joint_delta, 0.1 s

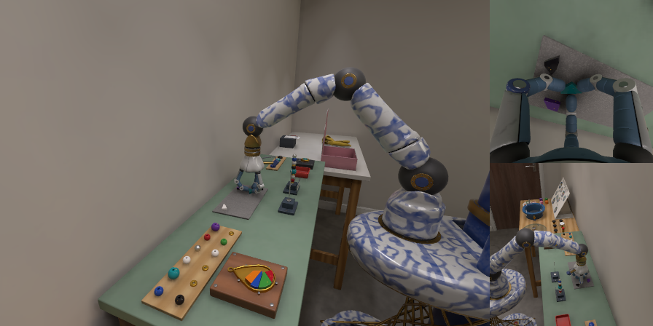R joints 22 38 19 87 -14 57 -77, 572 -81 13, 0 -1 -100, 20 98 -1, 21, tips 0 -19 133, 16 9 132, -16 9 132. Torso joints 504. Base. Camera 397 710 405, 24 -92 -32, -97 -25 1

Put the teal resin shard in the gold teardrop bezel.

R500500500500500500500491t500505500i496498501m504498500 B500500500
